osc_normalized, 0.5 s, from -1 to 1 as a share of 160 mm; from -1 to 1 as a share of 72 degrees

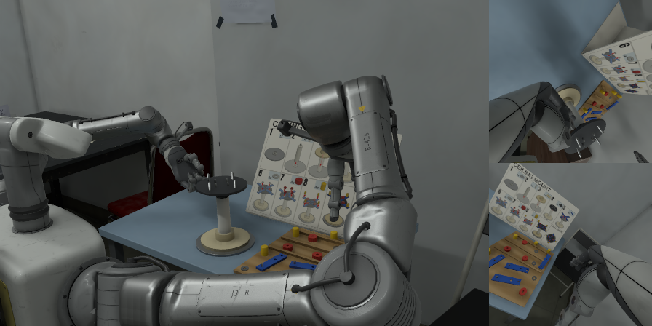R 500 -374 238, 0 0 -100, 100 0 0, 104, tips 9 -10 133, 25 112 135, 7 113 135, -11 113 131. L 586 135 163, -18 -98 5, -11 7 99, 0, tips 23 -56 93, 17 -65 138, 6 -49 94, -12 -47 94. Base. Camera -252 -830 611, 68 66 -31, 68 -73 -5

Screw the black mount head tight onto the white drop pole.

[0.000, 0.000, 0.000, 0.000, 0.000, 0.000, -1.00, 0.000, 0.000, 0.000, 0.000, 0.000, 0.000, 0.000, 0.000, 0.000, 0.000, 0.000, 0.000, 0.009, 0.032, 0.029, 0.030, -0.007, -0.021, 1.00, 0.002, 0.022, -0.008, -0.003, 0.015, 0.000, 0.000, 0.000, 0.000, -0.003, -0.004, -0.027, 0.000, 0.000, 0.000]
